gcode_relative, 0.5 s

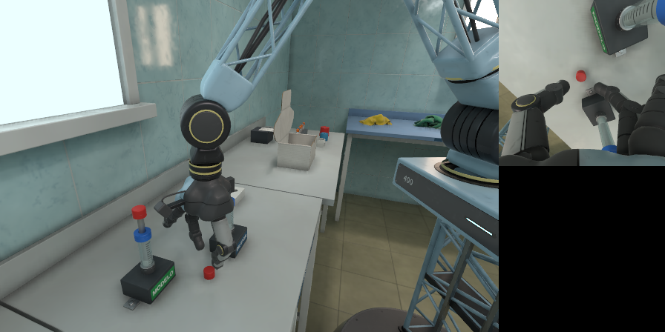R 674 63 72, 2 -3 -100, 62 -79 4, 44, tips 0 -35 176, 30 125 157, 0 33 178, -30 124 157. Camera 620 523 440, -6 -93 -36, -100 6 1

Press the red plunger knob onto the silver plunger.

G91 G1 X1.6 Y-0.2 Z-29.8 A0.0 B0.0 C0.0 S37.6
M100 (thumb) 0.0 4.8 -1.0
M100 (index) 0.0 -0.8 0.0
M100 (middle) 0.0 -6.2 -1.1
M100 (ring) 0.0 -0.2 1.2
